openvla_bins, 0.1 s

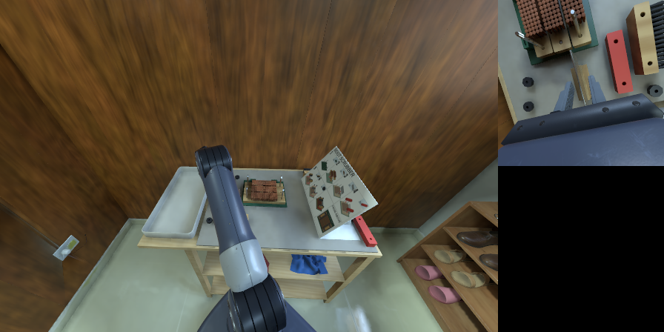R -129 107 931, 40 73 56, -3 62 -78, 30. Base. Camera 1566, 0 -79 -61

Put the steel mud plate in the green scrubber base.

130 130 131 127 128 128 70 128 128 128
